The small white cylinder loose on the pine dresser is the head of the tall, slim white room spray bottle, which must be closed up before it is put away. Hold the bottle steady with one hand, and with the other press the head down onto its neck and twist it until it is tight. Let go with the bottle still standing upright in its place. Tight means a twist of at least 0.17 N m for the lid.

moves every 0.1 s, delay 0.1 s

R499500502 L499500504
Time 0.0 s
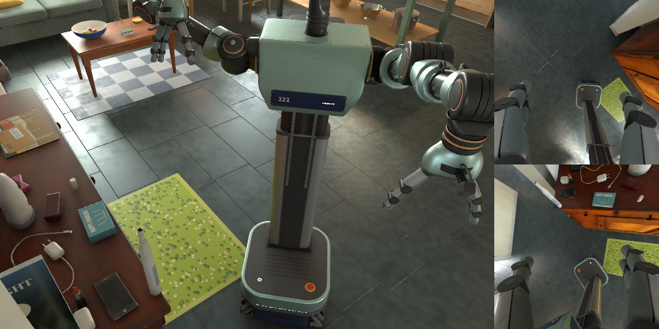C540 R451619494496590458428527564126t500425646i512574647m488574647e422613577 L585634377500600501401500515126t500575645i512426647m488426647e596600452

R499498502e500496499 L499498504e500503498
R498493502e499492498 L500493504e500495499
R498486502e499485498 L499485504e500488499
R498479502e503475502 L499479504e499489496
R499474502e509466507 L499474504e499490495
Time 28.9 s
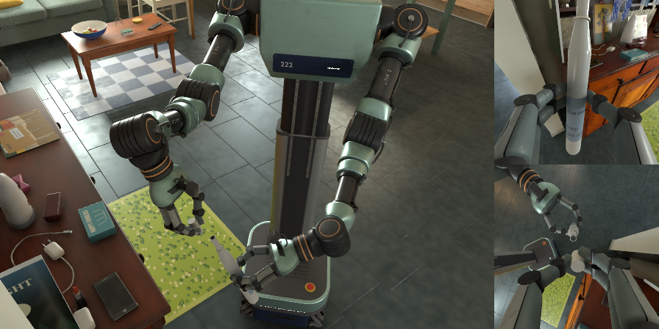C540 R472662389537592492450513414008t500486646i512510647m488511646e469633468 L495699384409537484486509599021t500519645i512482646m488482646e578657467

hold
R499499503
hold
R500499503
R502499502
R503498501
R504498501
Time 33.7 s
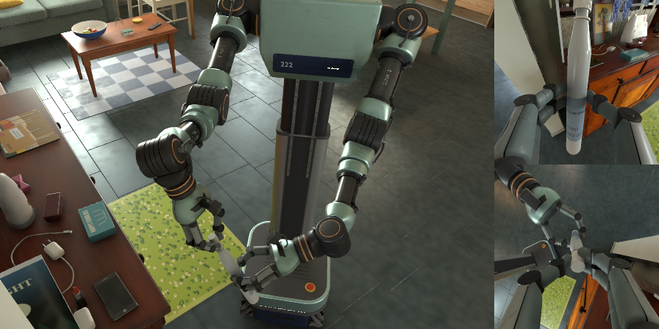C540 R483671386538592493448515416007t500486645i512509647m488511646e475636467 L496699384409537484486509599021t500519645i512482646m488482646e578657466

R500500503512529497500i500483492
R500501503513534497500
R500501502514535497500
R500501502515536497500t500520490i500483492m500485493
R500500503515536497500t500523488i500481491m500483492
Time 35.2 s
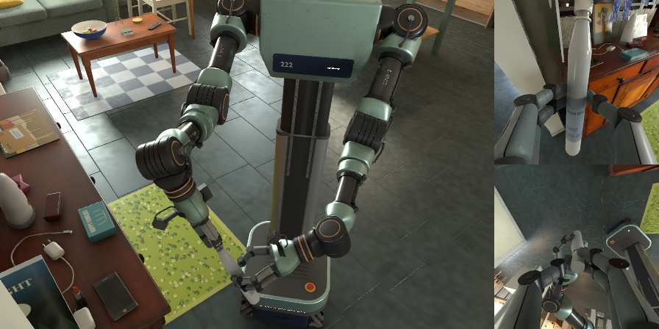C540 R482672385537593493456524586005t500487645i512508646m488510646e475635467 L496699384409537484486509599021t500519645i512482646m488482646e578657466

R500500503514537496500
R499501503515536497500
R500501503515536497500
R500500503514536496500
R500500503514537496500
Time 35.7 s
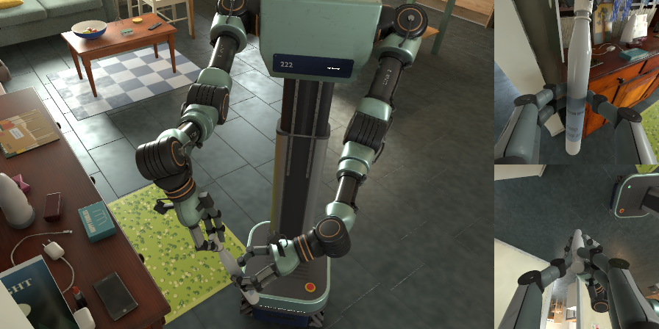C540 R483672385538592493529496596005t500487645i512508646m488510646e475636467 L496699384409537484486509599021t500519645i512482646m488482646e578657466

R499501503515537497500
R500501503514535497500
R500500503514536497500
R500500503514537497500
R500501503514536496500
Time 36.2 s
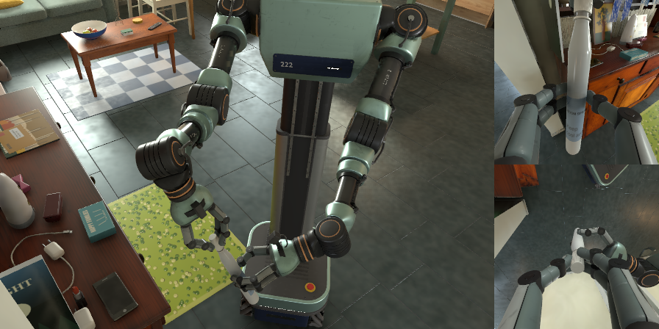C540 R482672386537593493577474558005t500487645i512508646m488510646e475636467 L495699384409537484486509599021t500519645i512482646m488482646e578657466

R500501503515536496500
R500501503515536497500
R500500503514536497500i500479489m500479489
R500500503512533497500
R500500503510526498500
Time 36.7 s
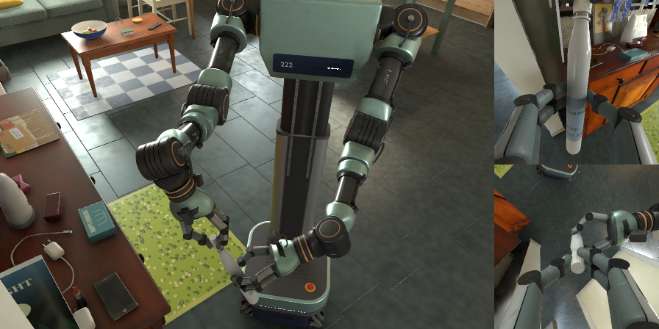C540 R483672386538592492591462485005t500487645i512508646m488510646e475636467 L496699384408537484486509599021t500519645i512482646m488482646e578657466

R500501503509522498500
R500501503508520498500
R499501503507519498500
R499501503507519498500
R499501503508519499500
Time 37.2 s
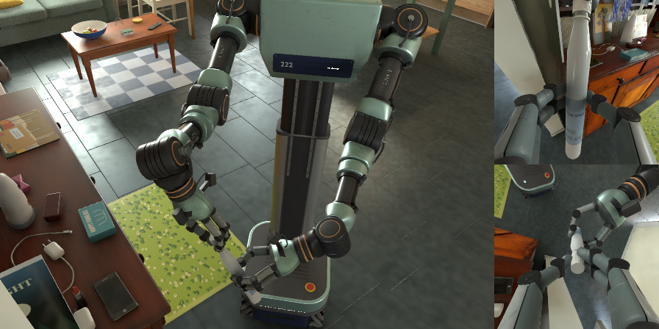C540 R483672386538592492578464450005t500487645i512508646m488510646e475636467 L495699384408537484486509599019t500518644i512482646m488482646e578656466

R500501503508519499500
R500500503507520499500
R500501503508520498500
R498501503507517499500 Lt500487495i500516494m500512496
R497500503504512500500 Lt500488494i500512496
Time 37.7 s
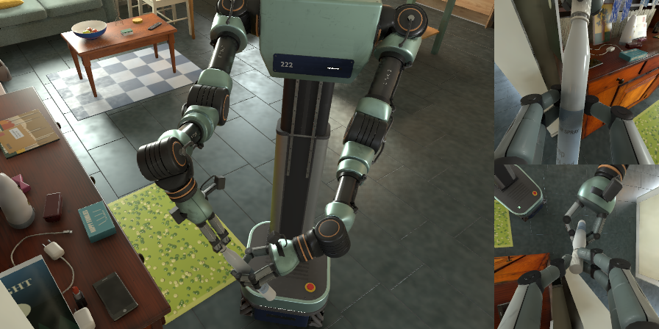C540 R484672386539592493552472419006t500486645i512509646m488510646e475636467 L495699384408537484486509599000t500503639i512495642m488497640e578656466

R497501503503508501500 Lt500487493i500512496m500509497
R497501503503507501500 Lt500486492i500513495m500510496
R498501503502506501500 Lt500486492i500513494m500511495
R498501503502506501500 Lt500486492i500513494
R498502503504509501500 Lt500485492i500513494m500512495
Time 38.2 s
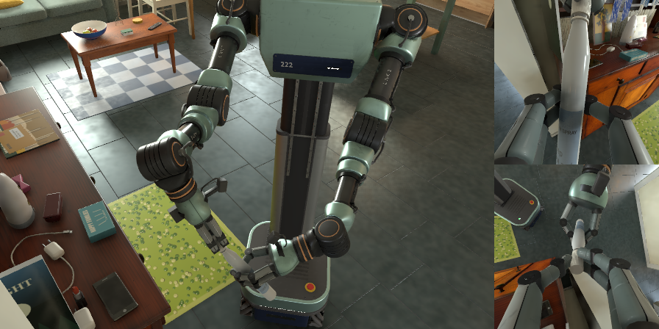C540 R484672386539592492542475413006t500486645i512509646m488510646e475637467 L495699384408537484486509599000t500503640i512496643m488498642e578656466

R498501503506515501500
R498501503506514501500 Li500514493
R498501503503507501500i500479491 Lt500485491i500514493m500513493
Lt500484491
Lm500513493
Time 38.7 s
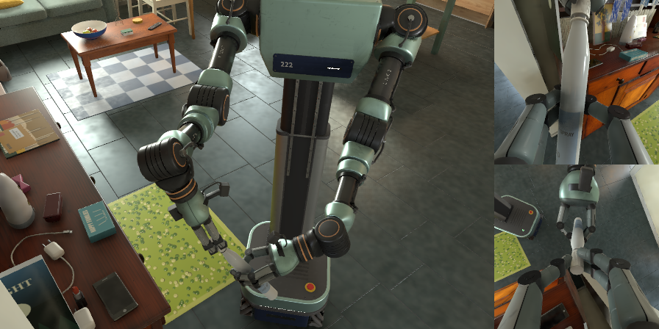C540 R484672386539592493525482405006t500486645i512509646m488510646e475636467 L495699384408537484486509599000t500502641i512497643m488498643e578656466

Li500514493
Lt500492496i500507497m500507497
Lt500500499i500501500m500501500
Lt500502500i500499500m500499500
Lt500502499i500498499m500498499
Lt500502499i500497499m500496499
Lt500508501i500490500m500490501
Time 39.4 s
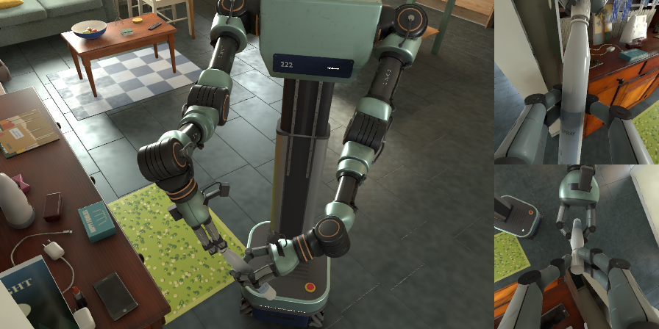C540 R484672386539592493525482405006t500487645i512509646m488510646e475637467 L495699384408537484486509599000t500506641i512494644m488496643e578656466

Lt500521503i500478501m500480503
Lt500531503i500469501m500475504
Rm500477488 Lt500530501i500473500m500477502
Rt500521489i500484492m500481490 Lt500518500i500489501m500487501
Rt500518492i500485493m500483492 Lt500501500i500500501
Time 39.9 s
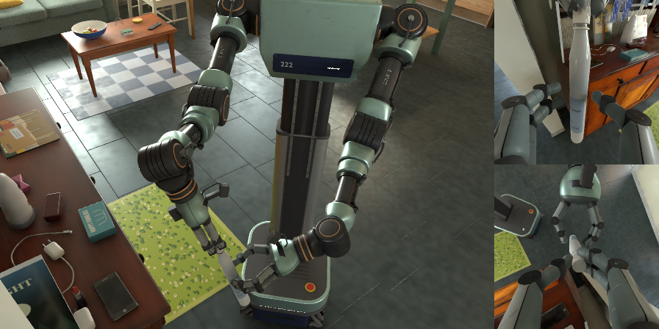C540 R483673386537592493525482405005t500488645i512509647m488510646e476637467 L495699384408537484486509599057t500540645i512462645m488469646e578657466

R499498503 Lt500494501i500505501m500499500
hold
Lt500496500
hold
Lt500499500
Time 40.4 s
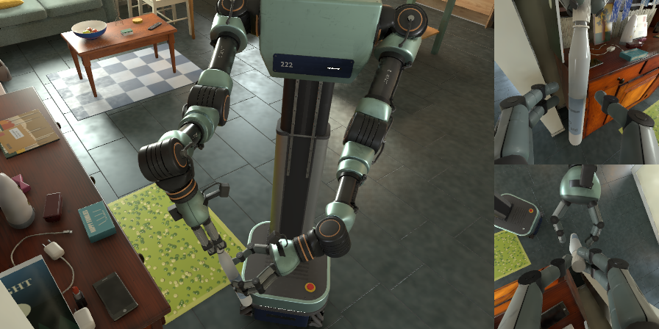C540 R483673386537593493525482405006t500487645i512509647m488510646e476637467 L495699384409537484486509599053t500536645i512466646m488466646e578657467

hold
hold
R500499503496491500500
R500498503491480501500
R500498503487469503500
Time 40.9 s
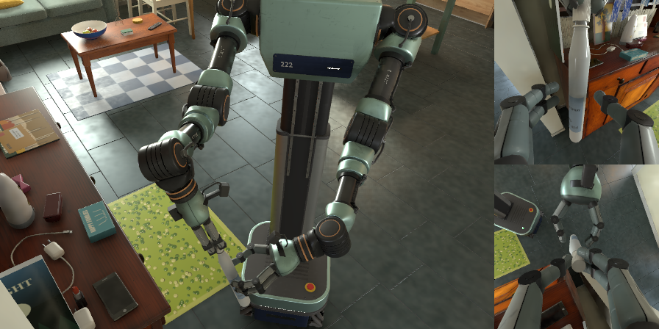C540 R483673386538592493534479409006t500487645i512509647m488510646e476637467 L495699384409537484486509599052t500535645i512466646m488466646e578657467

R501497503484460504500
R502496503482455504500t500520490i500484492m500482491
R501497503481454504500t500522488i500482490m500480490
R501497503482458503500t500525486i500479489m500478489
R501497503486465502500t500526486i500479489m500477488
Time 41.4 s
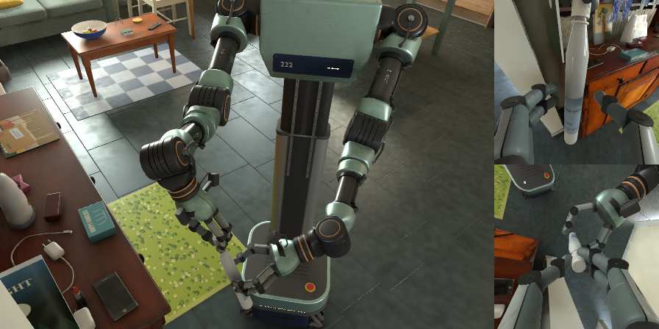C540 R484672386537593493584463460005t500487645i512508647m488510646e476637467 L496699384409537484486509599052t500535645i512466646m488466646e578657467

R500498502490475502500
R500498502493484501500t500523488i500481490m500479489
Rt500520490i500484492m500481490
R499499503499498500500t500517492i500486493m500483492
hold
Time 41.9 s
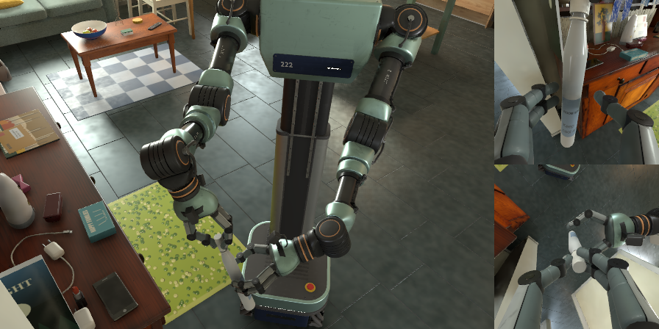C540 R485671385538592493593462503005t500487645i512508647m488511646e476636467 L495699384409537484486509599052t500535645i512466646m488466646e578657466

hold
L500498503498499503500t500496500i500504500m500504500
L501498502496498505500t500495500i500505500m500505500
L502499501496497506500t500495500
L502499501496497506500t500495500i500505500m500505500
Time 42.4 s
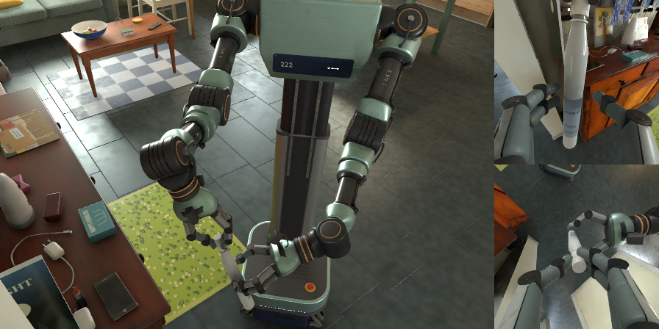C540 R485672385538592493593463504005t500487645i512508647m488511646e476636467 L496699384407532481484512598045t500531645i512470646m488469646e578658468

L501499503497498504500t500495500i500505500m500505500
L500498503t500495500i500505500m500505500
Lt500495500i500504500m500504500
Lt500495500i500504500m500504500
Lt500495500i500504500m500504500
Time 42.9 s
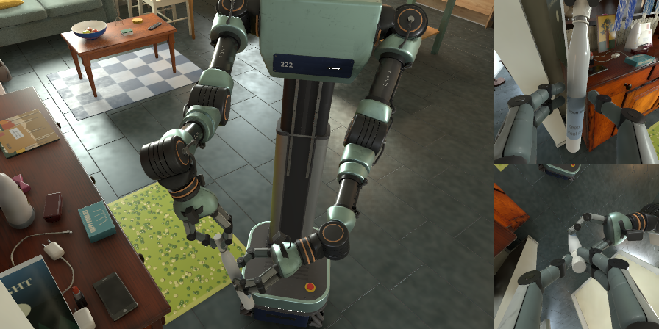C540 R485671385538592493593463504005t500487645i512508647m488511646e476636467 L496699383406527477481515597031t500524645i512476646m488476646e579659468

Lt500495500i500504500m500504500
Lt500495500i500504500m500504500
Lt500495498i500503499m500503499
Lt500485494i500511496m500511496
L500498504t500476488i500519493m500519493
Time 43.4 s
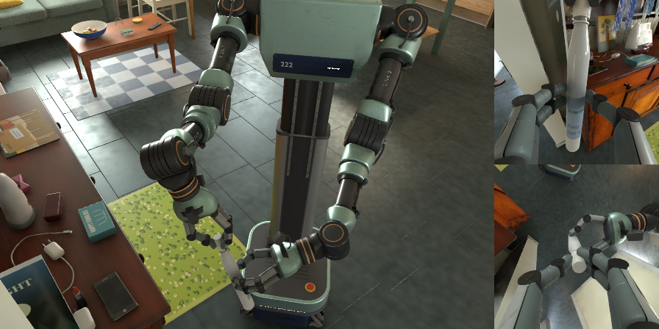C540 R485671385538592493593463503005t500487645i512508647m488511646e476636467 L496699383406527477481515597023t500519645i512479646m488479646e579659468

Lt500473486i500521491m500521491
R499498503500502500500t500519491i500484492m500482491 Li500522492m500522492
R499498504503509499500t500522490i500482491m500480490 Lt500474487
R500498504507516498500t500524487i500480489m500478488
R499499503508520498500t500525486i500479488m500477487
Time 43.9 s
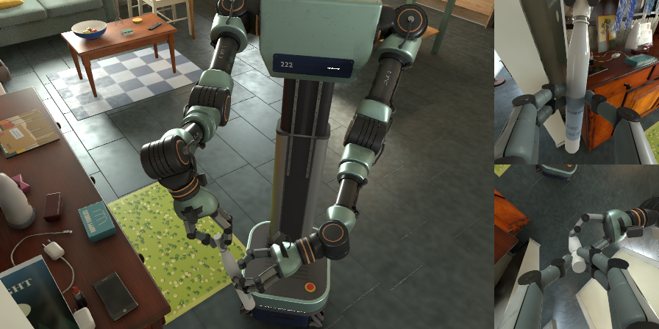C540 R485671386538592492592462493005t500487645i512508647m488511646e476637467 L496699383406527477481515597021t500518644i512480646m488479646e579659468

R499499503508520498500i500479489
R499499503508519498500
R499498503507517498500 Lt500477489i500524490m500524490
R499498503506515499500
R499498504505514499500
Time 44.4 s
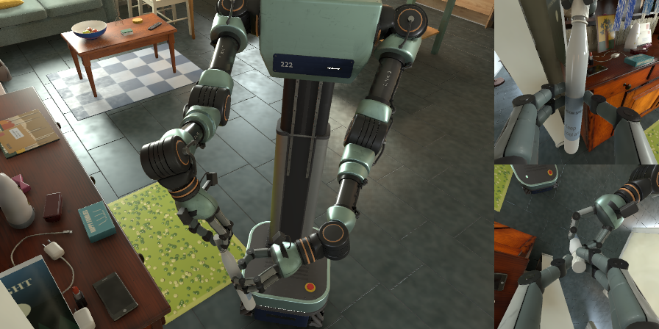C540 R485671386537592493581463455005t500487645i512506646m488512646e476637467 L496699383406527478481515597021t500516643i512479647m488478647e579659468

R500498504504510499500i500483491m500474487
R499499503503506499500
R499498503502504499500i500488494m500473486
R499499503501505499500
R499499503502505500500
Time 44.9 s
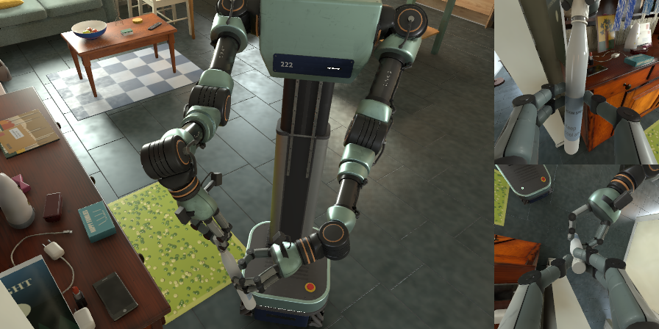C540 R485671386538592492575465443003t500488645i512503645m488513646e476637468 L496699383406527478481514597021t500516643i512479647m488478647e579659468

R499498503502504500500
Lt500478490i500525489m500525489
hold
hold
R499499503503507499500i500489494m500472485
R499499503505513498500
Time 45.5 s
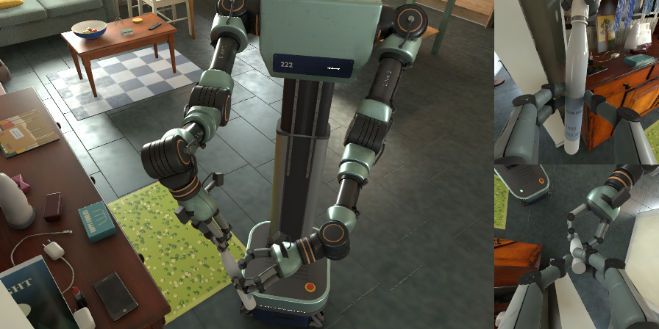C540 R485671386537593492572466440003t500488645i512502645m488513646e476637467 L496699383406527478481514597021t500516643i512479647m488479647e579659468

R499498503506514498500
R499498504505513499500
R500498504503508499500
R500499503i500491495m500471484 Lt500478491
hold
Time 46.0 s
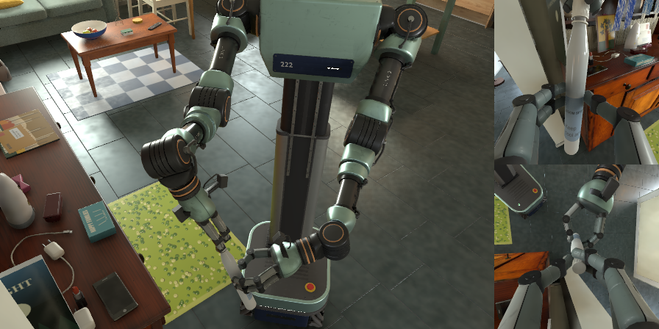C540 R485671386538592492558470424002t500488645i512501644m488513646e476637468 L496699383406527478481514597021t500517644i512479647m488479647e579659468

Rt500524487i500493496
Rt500519491i500495497m500477489
R499498503t500506497i500498499m500492497
Rt500499500i500501500m500501500
Rt500498500i500502500m500501500
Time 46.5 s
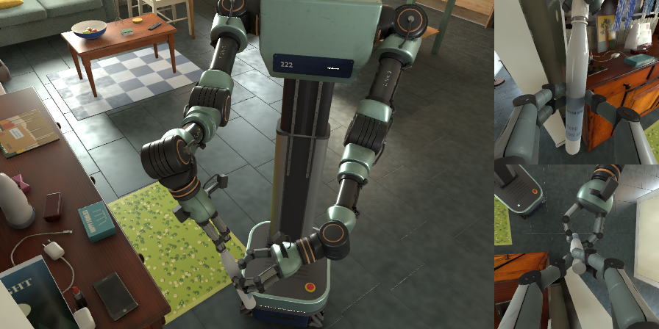C540 R485671386538592492558470424003t500488645i512501644m488514647e476637468 L496699383406527478481514597021t500518644i512480647m488480646e579659468

Rt500497500i500504500m500502500
Rt500496500i500505500m500503500 Lt500475489i500522490m500522491
R499499503t500490500i500519501m500509499
Rt500492500i500523501m500507499
Rt500496501i500517502m500503500
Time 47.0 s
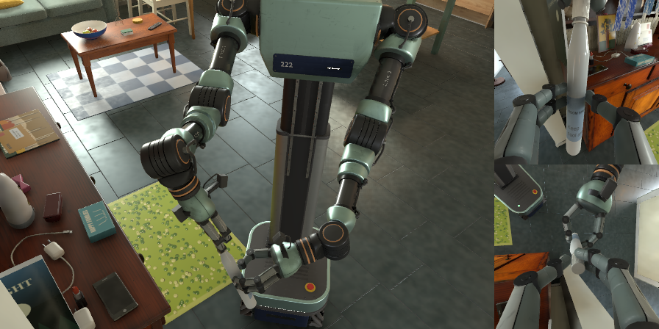C540 R485671386538592492558470424016t500481645i512508645m488520647e476637467 L496699383406527478481514597021t500519645i512481646m488481646e579659468

Ri500506501
Ri500500501
R499498503500501502500
R498497503500501503500t500499500
R498497502499500503500
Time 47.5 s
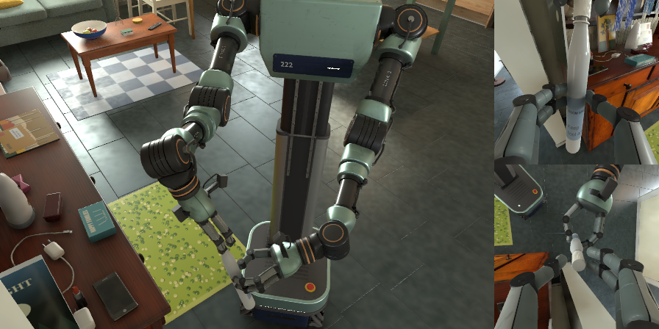C540 R484671386536593492558471424029t500477646i512523647m488523647e477637467 L496699383406527477481515597021t500519645i512481646m488481646e579659468

R498497502498497503500
R499498502492480504500
R499498502485461505500
R499499502483452505500
R499499502483450505500
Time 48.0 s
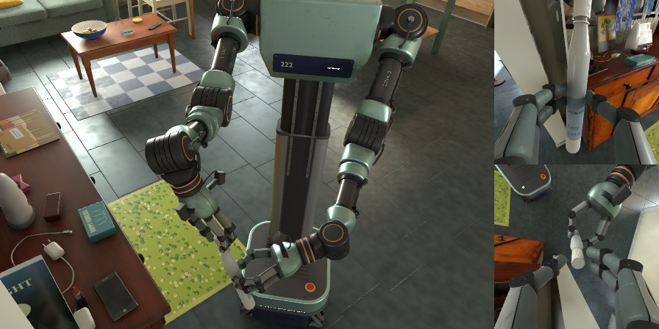C540 R484670386533594491583467456030t500476646i512523647m488523647e477637467 L496699383406527477481515597021t500519645i512481646m488481646e579659468

R499499502482449505500
R499499502482450505500
R499499502482449505500
R499499502483453504500
R500499502489470503500
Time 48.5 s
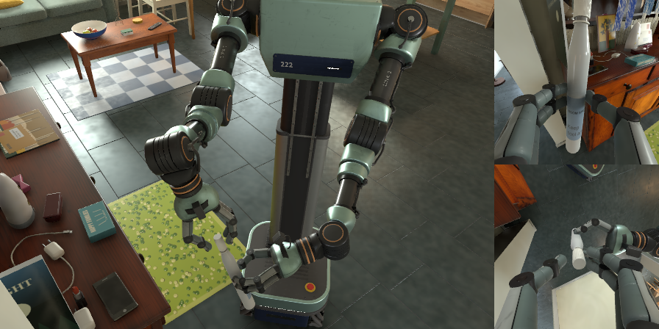C540 R484670385533594491587474543030t500476646i512523647m488523647e477636467 L496699383406527477481515597021t500519645i512481646m488481646e579659468

hold
R500499503
R499499503500500500500
hold
R499499503
